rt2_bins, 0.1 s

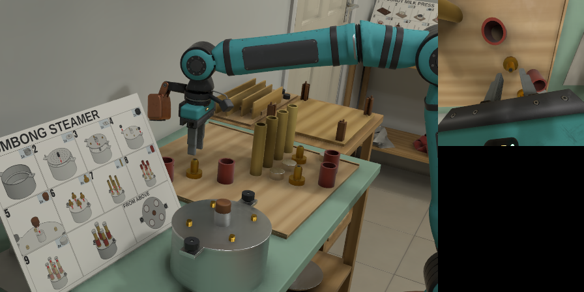R 716 231 909, -1 0 -100, -17 98 1, 35. Camera -23 1442 1514, 45 -81 -39, -86 -51 7

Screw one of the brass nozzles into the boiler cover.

0 128 128 127 127 128 128 174
